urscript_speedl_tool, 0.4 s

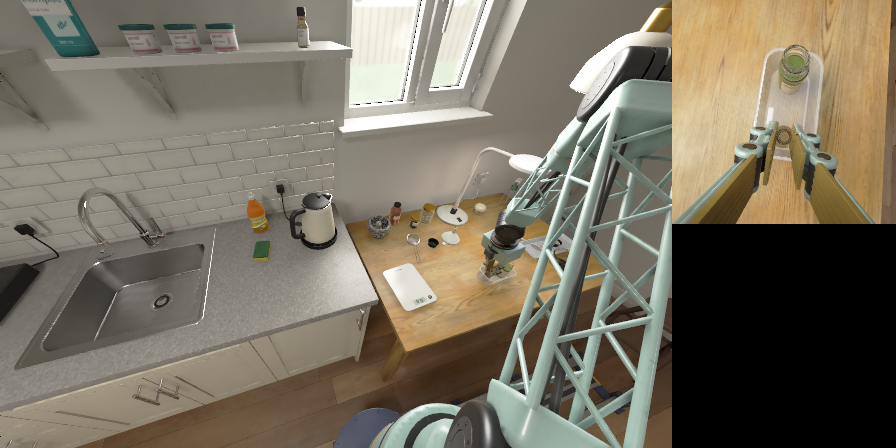R 720 866 607, 30 95 10, 29 1 -96, 18. Base. Camera 1704, 0 69 73, 100 0 0

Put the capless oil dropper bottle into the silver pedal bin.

speedl(in_tool([0.019, -0.001, -0.056, 0.00, 0.00, 0.00]), a=5)
rq_move(255)
set_base([0.000, 0.000, 0.000])
